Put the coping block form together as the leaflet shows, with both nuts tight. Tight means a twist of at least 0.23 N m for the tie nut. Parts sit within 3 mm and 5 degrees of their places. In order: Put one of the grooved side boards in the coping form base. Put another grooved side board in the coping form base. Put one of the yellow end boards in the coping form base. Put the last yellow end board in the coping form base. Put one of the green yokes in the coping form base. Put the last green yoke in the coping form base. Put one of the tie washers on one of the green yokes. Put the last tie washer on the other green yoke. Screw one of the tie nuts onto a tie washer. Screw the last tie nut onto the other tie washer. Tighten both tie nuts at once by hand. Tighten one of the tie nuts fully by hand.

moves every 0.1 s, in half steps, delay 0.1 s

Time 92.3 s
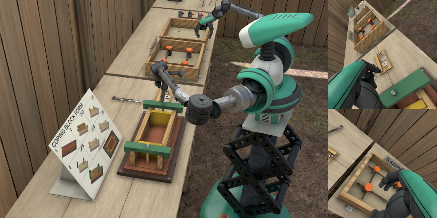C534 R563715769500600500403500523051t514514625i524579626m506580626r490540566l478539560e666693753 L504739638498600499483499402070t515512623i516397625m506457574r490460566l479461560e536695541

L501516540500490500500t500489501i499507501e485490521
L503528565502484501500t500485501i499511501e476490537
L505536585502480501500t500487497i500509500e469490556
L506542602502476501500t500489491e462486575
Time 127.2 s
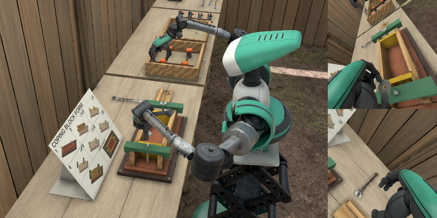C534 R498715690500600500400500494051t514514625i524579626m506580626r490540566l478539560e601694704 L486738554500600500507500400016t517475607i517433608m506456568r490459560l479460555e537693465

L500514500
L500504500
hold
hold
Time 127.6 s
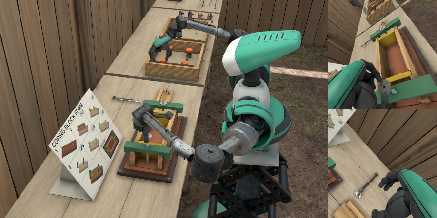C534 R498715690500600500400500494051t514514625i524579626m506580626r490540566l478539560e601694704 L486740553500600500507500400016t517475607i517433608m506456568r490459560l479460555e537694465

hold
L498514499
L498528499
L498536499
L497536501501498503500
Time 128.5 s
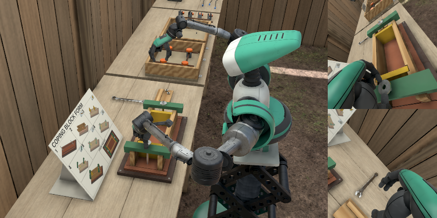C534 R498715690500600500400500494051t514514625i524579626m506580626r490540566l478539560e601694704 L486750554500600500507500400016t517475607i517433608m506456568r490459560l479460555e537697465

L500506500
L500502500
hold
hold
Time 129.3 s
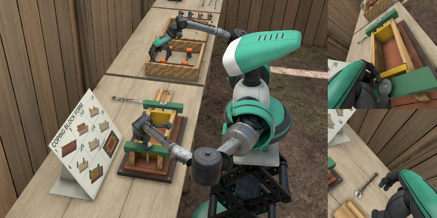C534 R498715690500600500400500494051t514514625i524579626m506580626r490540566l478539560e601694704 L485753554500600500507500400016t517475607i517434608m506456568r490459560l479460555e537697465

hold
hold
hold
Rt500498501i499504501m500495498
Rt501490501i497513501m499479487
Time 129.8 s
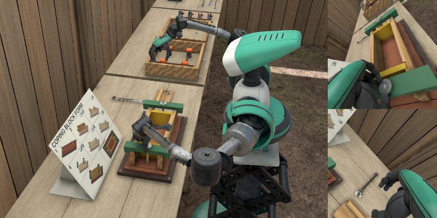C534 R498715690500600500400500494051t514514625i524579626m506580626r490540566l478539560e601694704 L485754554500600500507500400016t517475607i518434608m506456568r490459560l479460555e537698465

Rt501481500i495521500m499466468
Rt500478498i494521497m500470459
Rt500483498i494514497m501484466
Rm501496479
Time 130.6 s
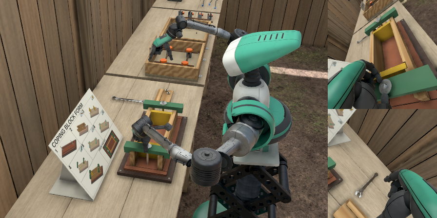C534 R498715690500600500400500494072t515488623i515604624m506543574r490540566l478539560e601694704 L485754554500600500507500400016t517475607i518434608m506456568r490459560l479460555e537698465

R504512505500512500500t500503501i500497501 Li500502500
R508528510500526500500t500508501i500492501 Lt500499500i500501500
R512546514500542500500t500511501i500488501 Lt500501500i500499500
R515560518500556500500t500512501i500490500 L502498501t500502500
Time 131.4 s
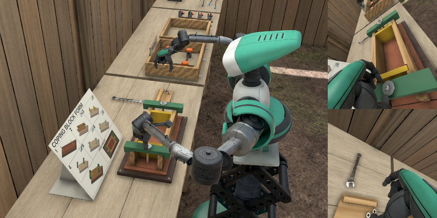C534 R503735697500600499417501555042t515508620i515586622m506543574r490540566l478539560e606699704 L485749553500600500509500400020t517478607i518430608m506456568r490459560l479460555e537696465

R520582526502578501500t501509489i501491489 L469430435500458500500r500501505
R521582524500580500500t501512495i501490496 L461432418500446500500t500500499m500500503r500501503l500500502
R520582526500580500500t501511498i501493499e449490500 L456436410500438500500m500500502r500500502
R520582526501578498500t500502499r500500499e444486497 L453438407500436500500l500500502
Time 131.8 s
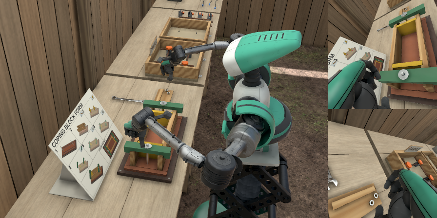C534 R508756703500600499468500595019t517523606i517571608m506543574r490540566l478539560e598699704 L477733536500600500547500412026t516481606i517425608m506457573r491460565l478460558e547696458

R518572525501570498500t500497500r500499500e446492493 L453442407500438500500
R515562521500558500500t500498500i500497500e455498494 L454446409500440500500l501501501
R511546516500544500500t500501500 L460452420497446501500
R508530510500530500500t500504500 L467462431497454501500
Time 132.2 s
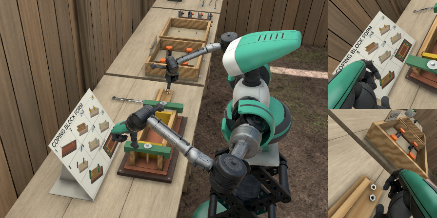C534 R511769708500600500512500599019t517522606i517568607m506543574r490540566l478539560e588698703 L467721517500600501580500440025t516481606i517425608m506457574r491460566l479461559e552696456

R504514505500514500500t500501500r500501500 L476470451499466502500
Rt501505499i501495498m500500498r500501498l501501499 L485480467500478500500
Rt500501500i500500501m500501500r500501500l501500500 L491490483498488499500
Rt500502500i500498500
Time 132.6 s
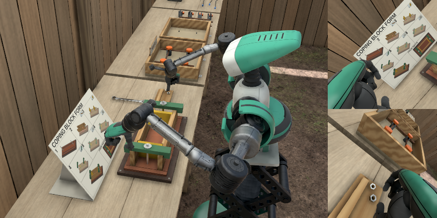C534 R512771708500600500518500598013t517526606i518565607m506543573r490541565l479539559e587698703 L463717509500600501590500456025t516481606i517425608m506457574r491460566l479461559e552695456

Rt500500501i499502501r500500501
Rm500500501
R500502500500502500500
R501514503500504500500i500501500
R501528505500504500500
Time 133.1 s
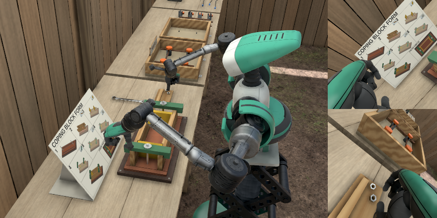C534 R512771708500600500519500598014t517526607i517567608m506544574r490540566l479539560e586699703 L463717509500600500590500456025t516481606i517425608m506457574r491460566l479461559e552695456

R501540505
R501542503500502500500
R500534500
R500524500
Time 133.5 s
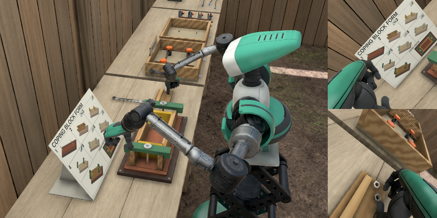C534 R512779709500600500521500598015t517526607i517568608m506544574r490540566l479539560e584700702 L463717509500600500590500456025t516481606i517425608m506457574r491460566l479461559e552695456

R500512500
hold
hold
Rt500503500i500497500
Rt500505500i500495500
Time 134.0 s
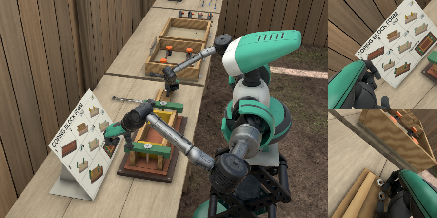C534 R512782709500600500521500598015t517526607i517568608m506544574r490540566l479539560e583701702 L463717509500600500590500456025t516481606i517425608m506457574r491460566l479461559e552695456

hold
Ri501495500
Ri501495500
Rt501501500i501495500
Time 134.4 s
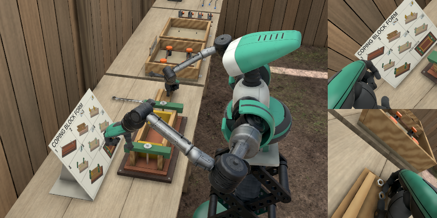C534 R512782709500600500521500598007t517531607i518562608m506544574r490540566l479539560e583701702 L463717509500600500590500456025t516481606i517425608m506457574r491460566l479461559e552695456

Rt500502500i500495500
Rt500500499i500499499
Rt500503498i500497498m500500498r500500498l500501498
Rt501505497i501495496m500500497r500500497l500500497
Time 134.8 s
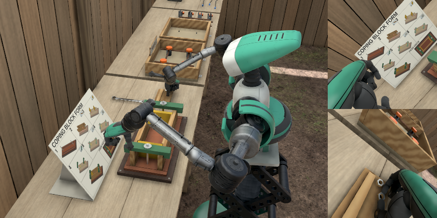C534 R512782709500600500521500598006t517531606i518560608m506544574r490540566l479539559e583701702 L463717509500600500590500456025t516481606i517425608m506457574r491460566l479461559e552695456

Rm500500497
Rt500506498i501493497m500500497r500500497l501500497
Rm500500497r500500497
Rm500500497l501501498
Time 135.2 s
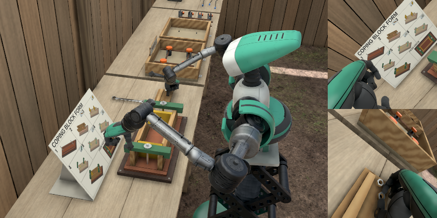C534 R512782709500600500521500598005t518532606i518560608m506544570r490540562l479539556e583701702 L463717509500600500590500456025t516481606i517425608m506457574r491460566l479461559e552695456

R500498500t500506497m500500497r500500497l500500498
R500488500
R500472500m500500497r500500497l500500498
R500454496500498500500
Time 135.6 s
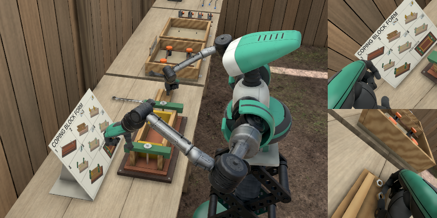C534 R512779709500600500521500598005t518532606i518560608m506544567r491540559l479539553e584700702 L463717509500600500590500456025t516481606i517425608m506457574r491460566l479461559e552695456

R500440488500494500500m500500497r499501498l500501498
R495424469500482500500e517478503
R491414448501470498500
R487418425500456500500m500501499r500501499l500501499
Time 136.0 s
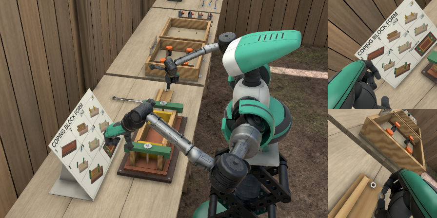C534 R511764703500600500508500600005t518532606i518560608m506544564r490541557l479540552e588697703 L463716509500600500590500456025t516481606i517425608m506457574r491460566l479461559e552695456

R483430404500446500500
R482444391500438500500
R481456384498434499500m500501499r500502499l500501500e488478493
R481466381498432499500
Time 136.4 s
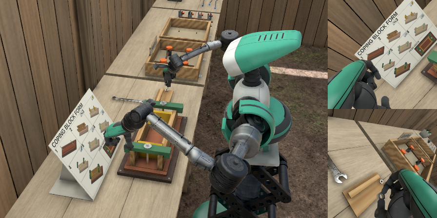C534 R507751680500600500464500593005t518532606i518560608m506545563r490542556l478541551e588693702 L463717509500600500590500456025t516481606i517425608m506457574r491460566l479461559e552695456

R482474379498432499500
R481478377498430499500
R481476377497430501500e464476483
R480476378497430501500e462474482
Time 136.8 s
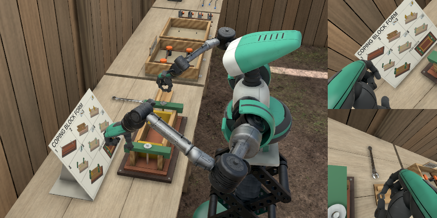C534 R503745654500600501423500564006t518532607i518560608m506545562r490543556l478542551e581689700 L463717509500600500590500456025t516481606i517425608m506457574r491460566l479461559e552695456

R480478378497430501500e459478480
R481478377497430501500e453478474
R480478378497430501500e450480470
R478476377497430501500e448480466
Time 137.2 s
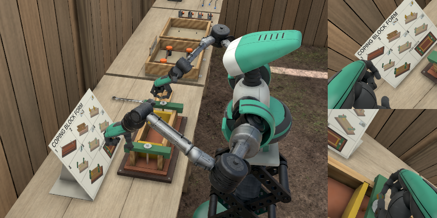C534 R499741631500600501403500523006t518532607i518560608m506545562r490543556l478542551e574685696 L463717509500600500590500456025t516481606i517425608m506457574r491460566l479461559e552695456

R478476377497430501500e443482459
R478476377497430501500e441488455
R478476377497432501500e438494451
R478476377497432501500e436496443
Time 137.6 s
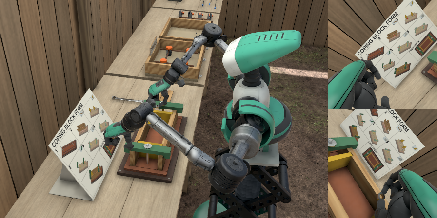C534 R494736601500600501406501466006t518532607i518560608m506545562r490543556l478542551e558680685 L463717509500600500590500456025t516481606i517425608m506457574r491460566l479461559e552695456

R476474376497430501500i502492496e435504438
R476480376496430500500e432512427
R476486376496430500500
R476496376497430501500
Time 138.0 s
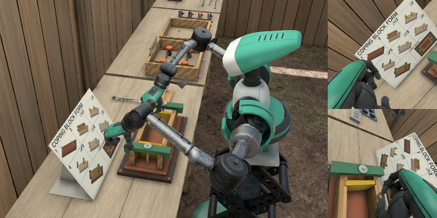C534 R490731578500600501431501428006t518532606i519560609m506545562r490543556l478542551e547681673 L463717509500600500590500456025t516481606i517425608m506457574r491460566l479461559e552695456

R478510382497434501500
R482530405497448501500
R487548432497464501500
R493550465497480501500e484534465
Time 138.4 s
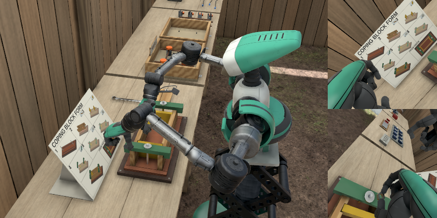C534 R486735556500600501469501405005t518532606i519560609m506545562r490543556l478542551e534690654 L463717508500600500590500456025t516481606i517425608m506457574r491460566l479461559e552695456

R497540489e495518490
R499522502
hold
R500502500
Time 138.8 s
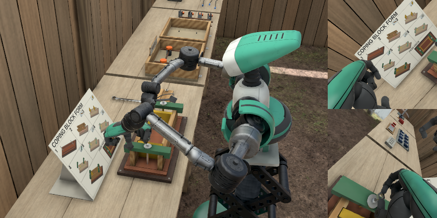C534 R486742553500600500474500403005t518532606i519560609m506545562r490543556l478542551e532695649 L463717509500600500590500456025t516481606i517425608m506457574r491460566l479461559e552695456

hold
hold
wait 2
R501498503
Rt500505498
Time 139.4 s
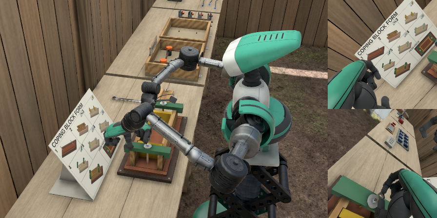C534 R486743553500600500474500403005t518532606i519560609m506545562r490543556l478542551e532695649 L463717509500600500590500456025t516481606i517425608m506457574r491460566l479461559e552695456

hold
hold
R497514501
R496526502
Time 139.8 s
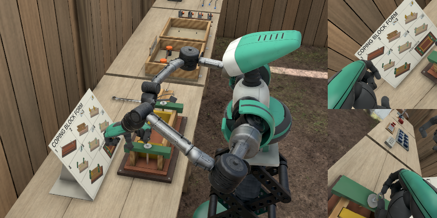C534 R486743553500600500474500403006t517532607i519559608m506545562r490543556l478542551e532695649 L463717509500600500590500456025t516481606i517425608m506457574r491460566l479461559e552695456

R497528501
R497520501
R500516500
R502512501
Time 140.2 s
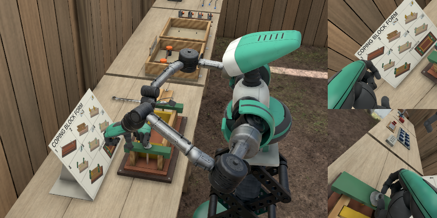C534 R485748553500600500474500403006t517532607i519559608m506545562r490543556l478542551e532698649 L463717509500600500590500456025t516481606i517425608m506457574r491460566l479461559e552695456

R502508501
hold
hold
R502498501
R502486501501502498500
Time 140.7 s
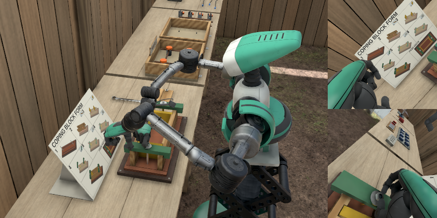C534 R485749553499600500474500403005t517532607i519559608m506545562r490543556l478542551e532698649 L463717509500600500590500456025t516481606i517425608m506457574r491460566l479461559e552695456

R502478501
R503474502t501507496
R503486502t501504498i500497499
R500496500500502500500t500498502i499502503m500498512r500497510l501497509
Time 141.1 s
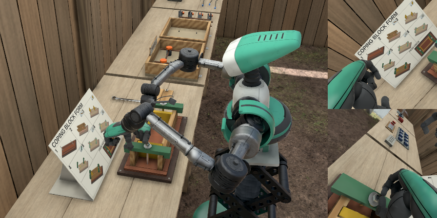C534 R485745554500600500473500404000t518538604i520552605m506545562r490543556l478542551e532697650 L463716509500600500590500456025t516481606i517425608m506457574r491460566l479461559e552695456

Rt499500503i499499503
R500500500500500500500t500502502
Rt500498501i499506501m500500502r500500502l500500502
Rt500491500i498512500m500501501r500500501
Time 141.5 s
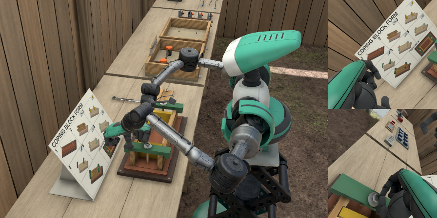C534 R485745554500600500472500404000t518538606i519553608m506543574r490540566l479539560e532697650 L463717509500600500590500456025t516481606i517425608m506457574r491460566l479461559e552695456

R500498500t499487501i498515500
Rm500500501
Rt500495500
hold
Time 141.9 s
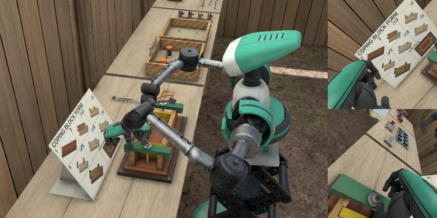C534 R485745554500600500472500404015t517526607i517568608m506543575r490540566l479539560e532697650 L463717509500600500590500456025t516481606i517425608m506457574r491460566l479461559e552695456

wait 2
R502502501500498500500
R503510499500488500500
R502518497500480500500e496516488
R502520497500484500500e498514492
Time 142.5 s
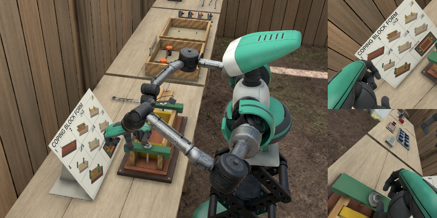C534 R485746553500600500478500402015t517526607i517568608m506543575r490540566l479539560e532699649 L463717509500600500590500456025t516481606i517425608m506457574r491460566l479461559e552695456

R501518498e499510497
hold
hold
R500500500
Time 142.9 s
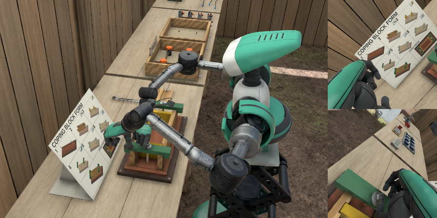C534 R485749553500600500483500401015t517526607i517568608m506543575r490540566l479539560e531700648 L463717509500600500590500456025t516481606i517425608m506457574r491460566l479461559e552695456

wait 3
Rt500505500i501495500
R501498498499502502500
R501498498499506502500i501495500
R500500500500510500500t500499500i500495500
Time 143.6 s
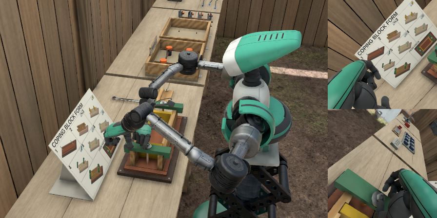C534 R485749553499600500482500402010t517529607i518564608m506543575r490540566l479539560e532700648 L463717509500600500590500456025t516481606i517425608m506457574r491460566l479461559e552695456

R500500500500516500500t500498500i500495500
R500500500500522500500i500495500
R500500500500536500500t500498500i501495500
R502500501500550500500i501495500e508452507
